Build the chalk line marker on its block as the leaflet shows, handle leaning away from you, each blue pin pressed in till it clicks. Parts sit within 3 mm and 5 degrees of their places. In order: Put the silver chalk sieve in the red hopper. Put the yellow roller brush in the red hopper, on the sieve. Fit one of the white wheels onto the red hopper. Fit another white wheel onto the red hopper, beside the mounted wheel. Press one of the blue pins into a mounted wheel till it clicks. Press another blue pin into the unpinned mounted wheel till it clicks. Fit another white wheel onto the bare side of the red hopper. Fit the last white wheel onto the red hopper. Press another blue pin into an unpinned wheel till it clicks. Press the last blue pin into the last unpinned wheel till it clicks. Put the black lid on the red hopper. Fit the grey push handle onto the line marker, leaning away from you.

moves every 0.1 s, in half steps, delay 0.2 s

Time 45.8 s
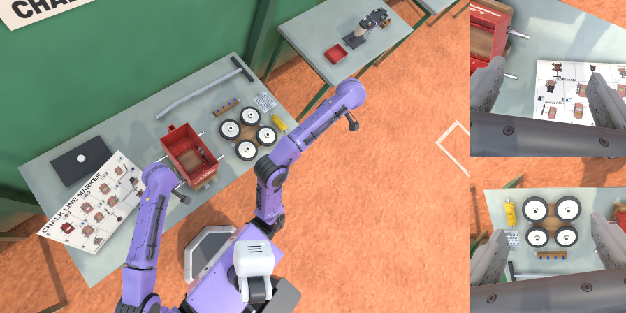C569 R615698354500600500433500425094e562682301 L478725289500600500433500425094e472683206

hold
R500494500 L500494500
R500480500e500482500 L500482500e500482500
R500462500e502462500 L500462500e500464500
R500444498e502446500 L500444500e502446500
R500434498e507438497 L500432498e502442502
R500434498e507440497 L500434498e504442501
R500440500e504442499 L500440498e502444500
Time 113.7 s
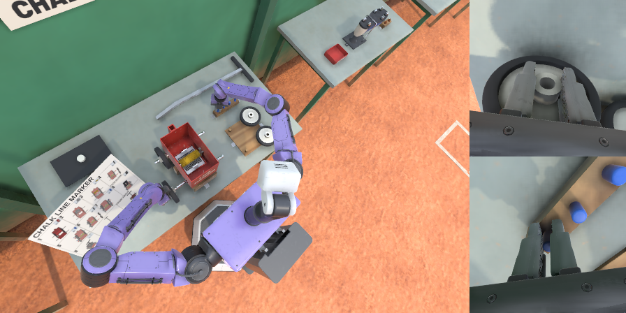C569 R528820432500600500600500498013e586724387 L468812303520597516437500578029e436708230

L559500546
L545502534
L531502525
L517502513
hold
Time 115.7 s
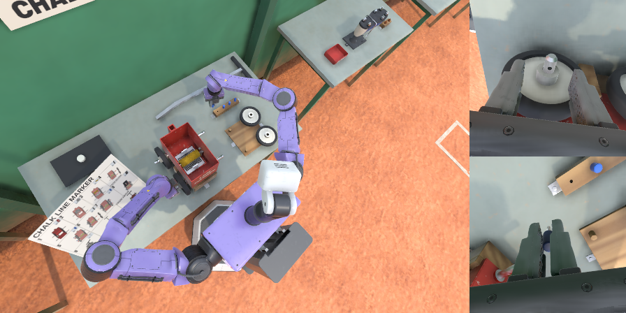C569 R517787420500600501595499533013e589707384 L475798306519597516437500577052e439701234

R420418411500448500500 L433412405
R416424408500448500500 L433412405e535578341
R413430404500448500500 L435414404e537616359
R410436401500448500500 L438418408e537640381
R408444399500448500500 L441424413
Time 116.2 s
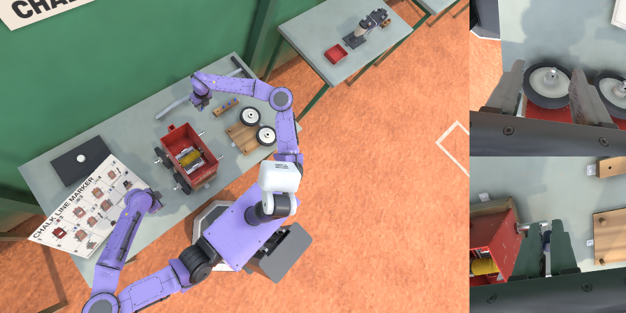C569 R501769402500600500577500564013e581698379 L462780288519597516437500577052e443706201

R408454399500448500500 L450440430
R405462398498450500500 L464456448
R405472396498450500500 L478476470
R405482394498450500500
R404494392500448500500
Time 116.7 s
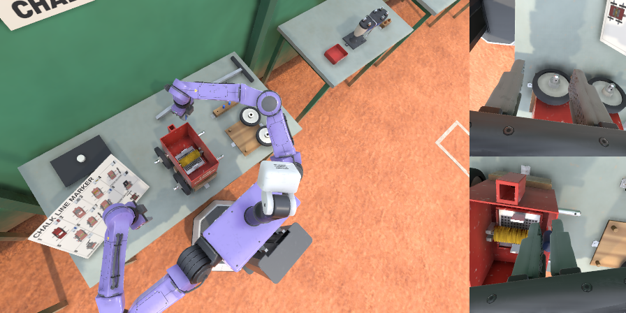C569 R483759382501600500550499587013e567693372 L452767274520597516437500578052e449730183

R404508392500448500500
R407526393500448502500e412526435
R414544398498448502500
R421566405498448502500
R431586415500448502500
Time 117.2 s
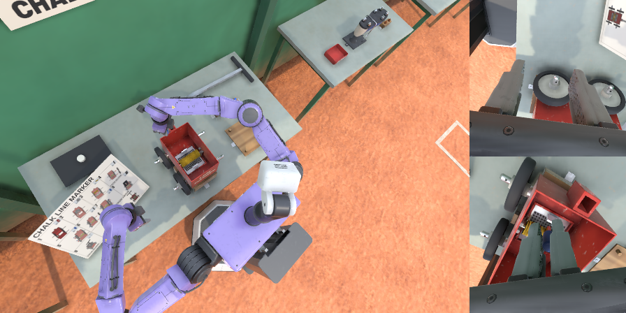C569 R464759361501600500516499599013e548696360 L451766273519597516437500578052e450731183

R446606431500448502500
R459620445500448502500
R474628460500450502500
R487626472500454500500
R495604485500464500500
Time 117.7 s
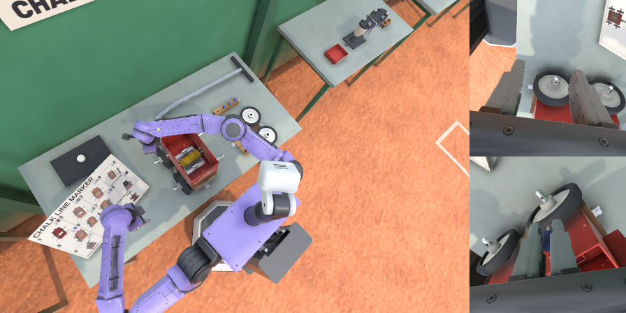C569 R452778346501600500480500598013e535707350 L451766273520597515437500578052e450731183

R501576494500474500500
R502542498500484502500
R502520500
hold
hold
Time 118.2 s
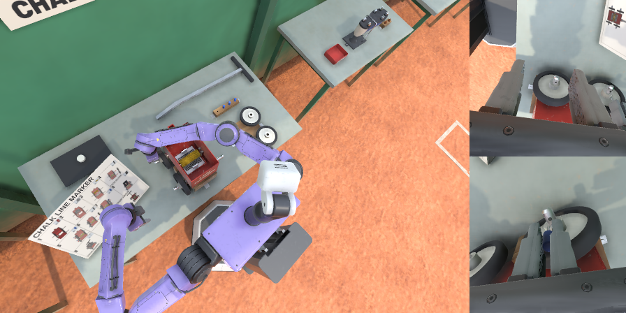C569 R450795343500600500460500592013e531718349 L451766273520597516437500578052e450731183

hold
R500506502
R500512502
R500522502498502500500
R498532502
R498538502
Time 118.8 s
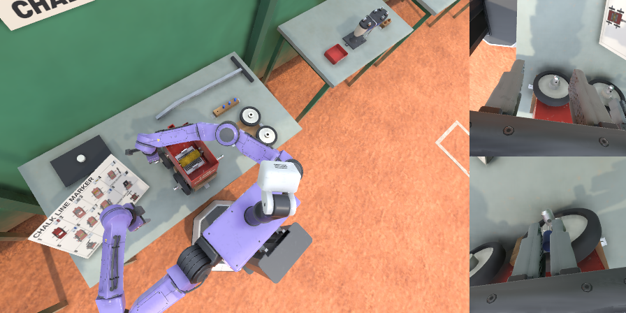C569 R451796343500600500459500591013e531719349 L451766273520597516437500578052e450731183

R498540502500500500500
R500540500
R502540500
R502538500
R502532500
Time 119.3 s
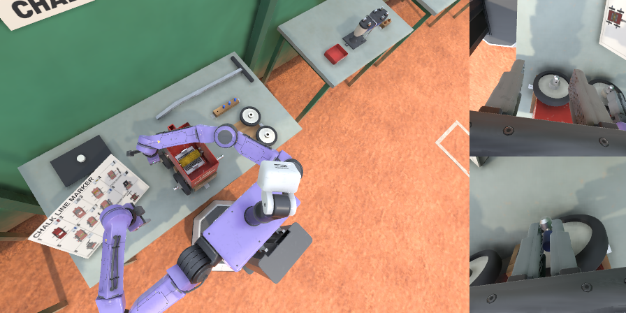C569 R450803343500600500460500592013e530724349 L451766273519597516437500578052e450731183

R500524500 L498500502
R500508500
R500502500
R500496500
hold
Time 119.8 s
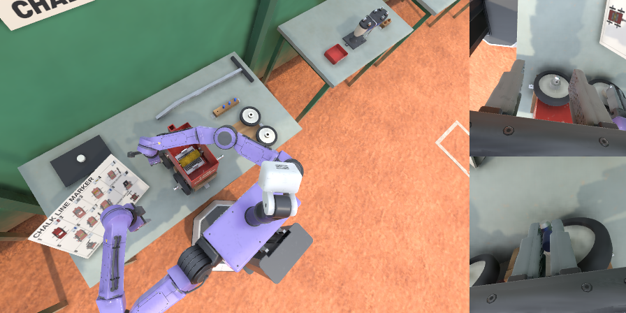C569 R450806343500600500460500592013e530726348 L452766272519597516437500578052e450731183

hold
hold
R502494500500500500518
hold
R502496502
hold
